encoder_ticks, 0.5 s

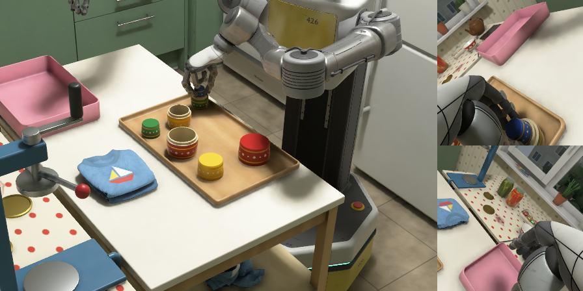R joints 24 129 -3 120 114 -58 33, 494 -443 315, 0 0 -100, 100 0 0, 104, tips 9 -10 133, 25 112 135, 7 113 135, -11 113 131. L joints 96 17 -81 134 51 -86 101, 363 -188 66, -1 0 -100, -76 64 1, 25, tips 15 -28 134, 27 -72 136, 7 -67 135, -11 -47 60. Torso joints 493. Camera 1885 823 1127, -70 -43 -57, -54 84 3
2316,3517,2013,3413,3350,1391,2429,104,9,-10,133,25,112,135,7,113,135,-11,113,131,3138,2236,1127,3576,2632,1070,3195,25,15,-28,134,27,-72,136,7,-67,135,-11,-47,60,493

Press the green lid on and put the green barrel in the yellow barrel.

2314,3517,2018,3410,3352,1389,2428,104,9,-10,133,25,112,135,7,113,135,-11,113,131,3167,2258,1161,3563,2681,1085,3171,48,13,-16,134,25,-84,136,7,-83,136,-11,-44,67,491
